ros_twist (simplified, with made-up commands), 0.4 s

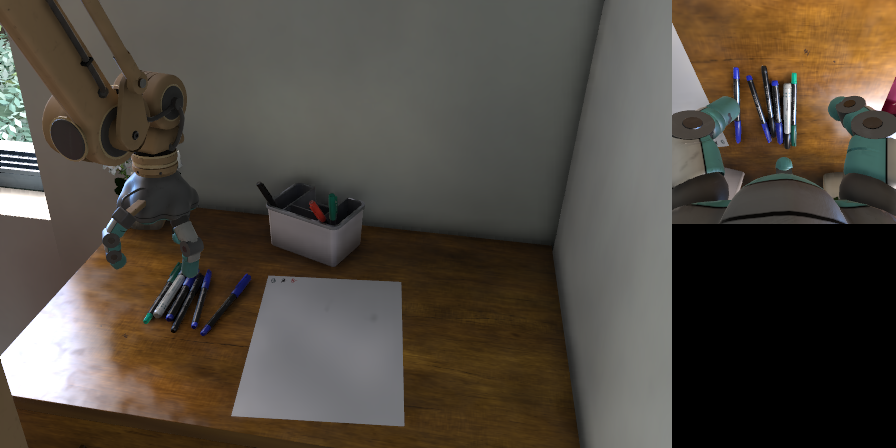R 170 510 96, 0 -11 -99, -86 50 -6, 100, tips 0 -60 120, 52 30 120, -52 30 120. Camera 560 -247 630, -16 84 -51, 98 19 1

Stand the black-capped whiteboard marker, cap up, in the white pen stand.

twist: {linear: {x: -0.012, y: 0.033, z: -0.058}, angular: {x: -0.01, y: -0.01, z: 0.03}}
gripper: {position: 0.100}
thumb: {thumb_x: 0.000, thumb_y: 0.000, thumb_z: 0.000}
index: {index_x: 0.000, index_y: 0.000, index_z: 0.000}
middle: {middle_x: 0.000, middle_y: 0.000, middle_z: 0.000}
